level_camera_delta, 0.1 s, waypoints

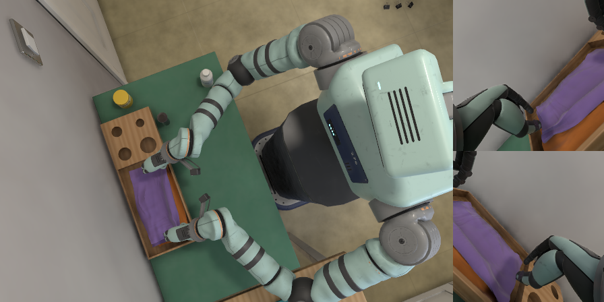R -228 1085 64, -24 97 -9, -91 -25 -34, 8, tips 12 25 104, 13 54 105, 5 37 62. L -161 1087 -128, -27 96 -10, 90 28 34, 8, tips 13 -25 105, 13 -54 105, 5 -37 62. Base. Camera 1165, 0 99 11, 100 0 0

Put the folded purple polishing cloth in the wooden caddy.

R495490498506500485501t500500500i500500500m500500499 L500489501507500482501t500500500i500499500m500500500 B501500500
